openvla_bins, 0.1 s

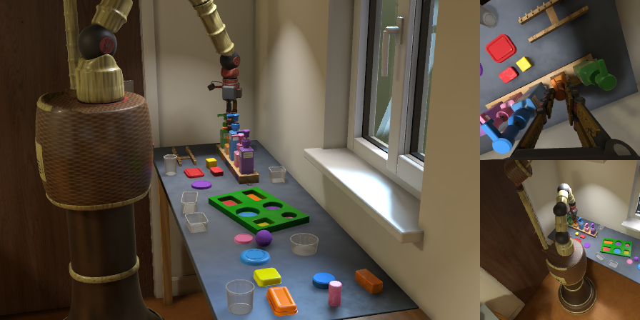R -38 -137 2652, 1 95 31, 17 -31 94, 23. Camera 1633, 0 -95 -32

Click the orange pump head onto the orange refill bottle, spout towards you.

128 130 129 128 128 128 29
